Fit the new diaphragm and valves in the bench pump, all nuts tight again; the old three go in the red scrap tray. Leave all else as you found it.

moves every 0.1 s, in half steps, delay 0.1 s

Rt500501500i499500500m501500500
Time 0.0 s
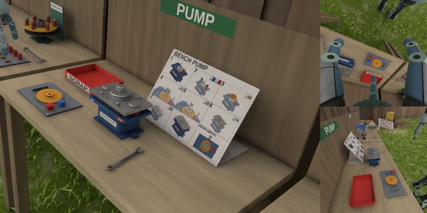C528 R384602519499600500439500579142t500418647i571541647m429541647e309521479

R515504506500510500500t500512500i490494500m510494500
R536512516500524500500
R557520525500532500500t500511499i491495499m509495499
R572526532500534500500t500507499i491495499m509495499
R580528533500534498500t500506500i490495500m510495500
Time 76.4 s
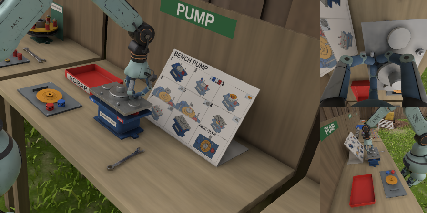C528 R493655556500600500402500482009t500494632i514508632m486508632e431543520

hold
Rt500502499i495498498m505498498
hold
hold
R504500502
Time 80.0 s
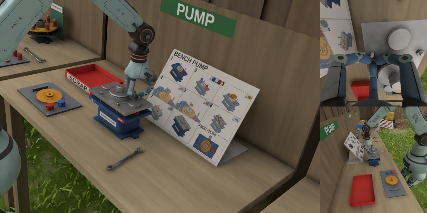C528 R494655555500600500402500482009t500485630i510506629m490505629e431543520

Rt500503499i497498499m504499498
R500498500t500504499i496497498m505498497
R500492498t500504498i495496497m506498496
R500486498t500505497i495496496m507497495
R498482500t500506497i493495495m509496495
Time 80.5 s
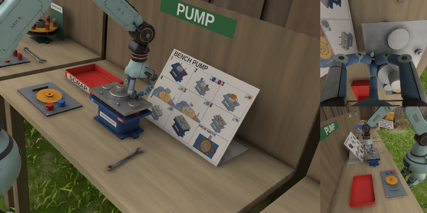C528 R494654555500600500402500482009t500486631i510506630m490505630e431542519

R498480500
R500482500
R502482500500508500500
R502478500500522500500
R507470489500538500500
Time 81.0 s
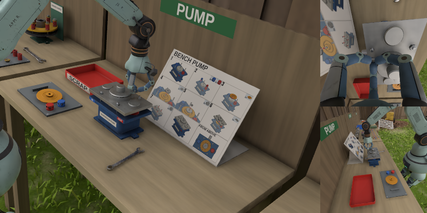C528 R494648555500600500400500493008t500486631i510506630m490505631e429540518

R519464474500552500500
R534468452500560500500
R550482431500560500500
R561498420500562500500
R562514416500562500500
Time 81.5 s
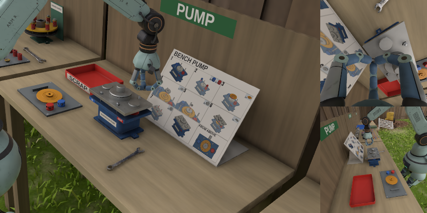C528 R506643539500600500412500547008t500486631i510506630m490505631e432540512

R559532422500560500500
R554554429500560500500
R543572442500560500500
R537586453500562498500
R526594467498560498500
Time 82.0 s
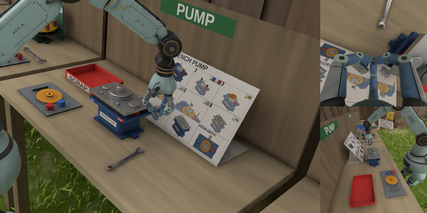C528 R518658524499600500447499585008t500486631i510506630m490505631e445550507

R517598478500560498500
R512596484500562498500
R507584491500560498500
R504564498500552500500
R500542500500540500500m509497494
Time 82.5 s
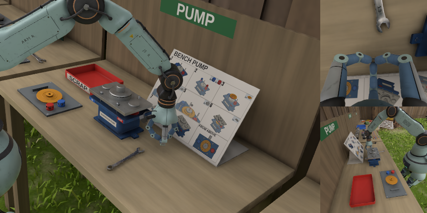C528 R521683520499600500503500600008t500486631i510506630m490505631e455562508

R500530500500526498500
R500522500500512498500
R500514500
hold
hold
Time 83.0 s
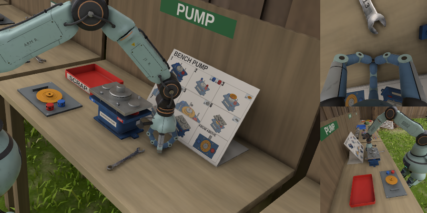C528 R521687520500600499512500599008t500487631i510506630m490505631e457565508

Rt500504498i494496496m507498496
Rt500502499i498499499m503499499
Rt500499500i501501500m499501500
Rt500497500i503501500m497501500
hold
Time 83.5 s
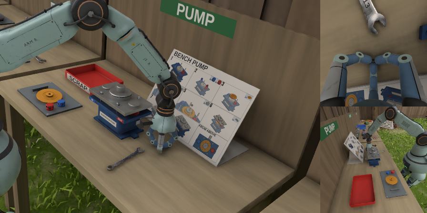C528 R521687520500600499511500599010t500486631i511506630m490506631e457565508

Ri503501501m496502501
R500498500500502500500t500499501i502502501m497502501
R500484500500512500500t500499501i502502501
R498466500502526500500i502501501m498502501
R496448500502558500500
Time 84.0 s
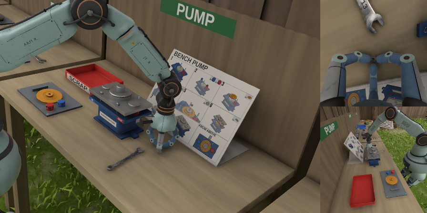C528 R521682520501600500527500596018t500483632i514508632m485508632e456563508

R494436503500588500500i501500501
R487420508500600500500
R477408513502602502500
R466404520502606502500
R455410526500604502500
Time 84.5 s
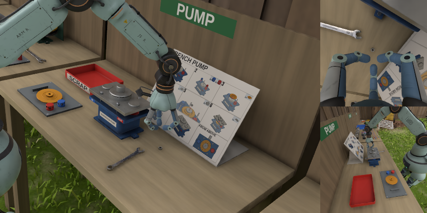C528 R516661523500600500590500544019t500483632i515509632m485509632e445549507

R444420533500604500500
R434430538500604500500
R425442543502604502500
R419454548502604502500
R417466550502602502500
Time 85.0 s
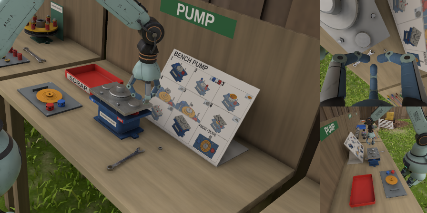C528 R495642535500600500582500442019t500483632i515509632m485509632e426535508

R413472551502604500500
R411480551500604500500
R410486551502604502500
R412492553502606502500
R417496550502606502500
